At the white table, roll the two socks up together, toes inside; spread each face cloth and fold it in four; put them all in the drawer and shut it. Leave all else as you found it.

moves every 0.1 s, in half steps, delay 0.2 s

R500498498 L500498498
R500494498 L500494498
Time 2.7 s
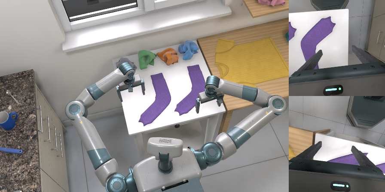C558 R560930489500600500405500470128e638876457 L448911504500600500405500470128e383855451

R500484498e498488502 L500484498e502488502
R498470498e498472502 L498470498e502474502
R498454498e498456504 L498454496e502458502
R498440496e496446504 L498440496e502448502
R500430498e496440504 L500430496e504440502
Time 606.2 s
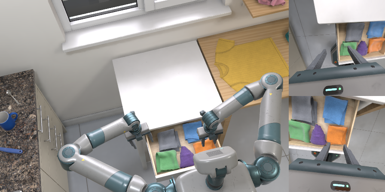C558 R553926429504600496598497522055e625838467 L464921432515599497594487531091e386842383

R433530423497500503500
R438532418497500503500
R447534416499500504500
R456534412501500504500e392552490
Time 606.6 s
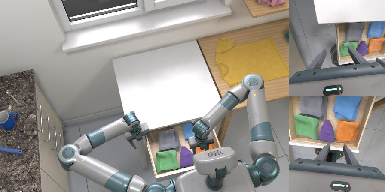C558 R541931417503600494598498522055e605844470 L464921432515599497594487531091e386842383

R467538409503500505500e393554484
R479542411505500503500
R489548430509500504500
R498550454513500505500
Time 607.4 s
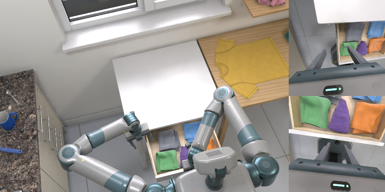C558 R531945394500600501598500522055e574863465 L464921432515599497594487531091e386842384

hold
hold
hold
hold
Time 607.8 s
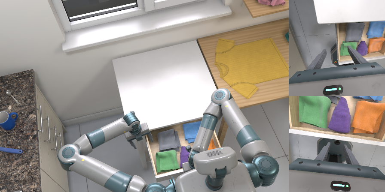C558 R531947394499600503598500522055e572866464 L464921432515599497594487531091e386842384

R504500499
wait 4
R502502500
R502508500502500500500e500502500
R502518500e498508498
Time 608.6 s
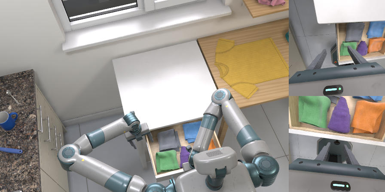C558 R531947394499600503598500522055e572866464 L464921432515599497594487531091e386842384

R502528500504500501500e497518495
R502538500506500501500e499528496
R502548502506500501500e500536492
R502548502506500501500e500534492
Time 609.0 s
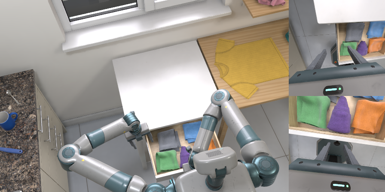C558 R531950394499600504598500522055e572867464 L464921432515599497594487531091e386842383

R502542500506500501500
R502528500
R502520500
hold
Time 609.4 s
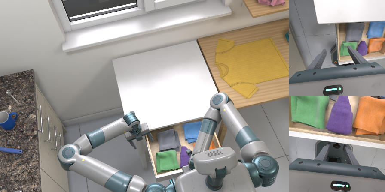C558 R531958395499600508598500522055e571873462 L464921432515599497594487531091e386842383

hold
hold
hold
R502498498500500500460
R502498498500500500460
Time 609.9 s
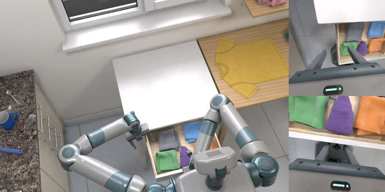C558 R531960395498600508598500522055e572875462 L464921432515599497594487531091e386842384

R502498498500500500465
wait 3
R502498502502500500500
R501498506504500501500
R499498514506500501500
R496498526510500502500
R493498539516500504500
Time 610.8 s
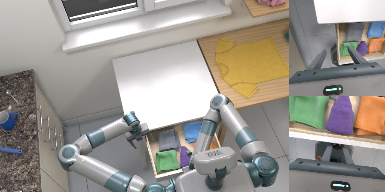C558 R531960395498600508598500522034e572875462 L464921432515599497594487531091e386842384

R491498549520500504500e497482505
R490498555521500505500e495480505
R489498557521500505500e495478505
R490498555521502505500e495484503
